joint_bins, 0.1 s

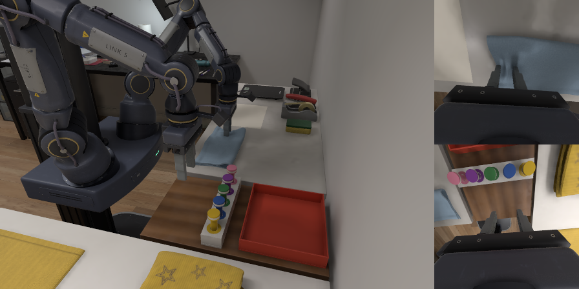R joints -33 14 -31 105 -14 64 11, 409 -227 144, 0 -1 -100, -3 -100 1, 44. L joints 33 33 44 115 -53 57 44, 405 213 18, 0 0 -100, 1 -100 0, 26. Torso joints 431. Base. Camera 623 -733 529, -23 83 -51, 97 26 -1

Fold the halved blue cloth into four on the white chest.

128 128 128 128 128 128 128 102 127 129 128 127 129 128 128 38 128 128 128 128
